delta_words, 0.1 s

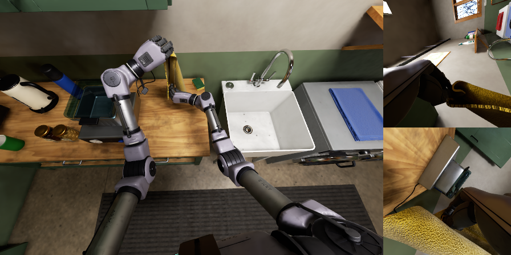R -110 614 497, -48 4 88, -88 0 -48, 0, tips 13 41 125, 21 51 126, 5 52 126, -11 47 122, -28 48 109. L -90 351 474, 38 22 90, -78 61 18, 0, tips 14 -44 122, 21 -56 126, 5 -55 126, -11 -47 122, -28 -49 110. Base. Camera 1712, 0 92 38, 100 0 0

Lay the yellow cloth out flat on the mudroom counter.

R right 3 up 1 near 5 tipaway 0t511549467i497471484m500483490r500500500l500500500 L left 4 down 1 away 1 tipleft 1t508461473i498530484m500517491r500500500l500500500 B500500500
